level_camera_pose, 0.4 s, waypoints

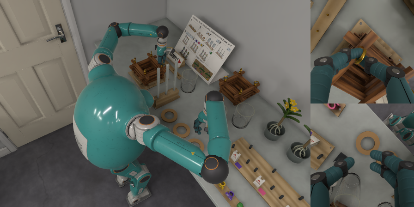R 244 972 618, 0 100 -1, -97 0 23, 25, tips 0 -22 146, 12 21 147, -12 20 146. L 47 1039 1177, 0 100 0, -32 -1 -95, 1, tips 0 0 142, 12 -6 143, -12 -31 146. Base. Camera 1178, 1 78 63, 100 -1 0
R561743405500600499403500523025t500500500i500500500m500500500 L512760544500600500468499405001t500500500i500500500m500500500 B500500500

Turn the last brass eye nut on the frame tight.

Rt500501500 L513760545499600500406499466000t500485490i500515493
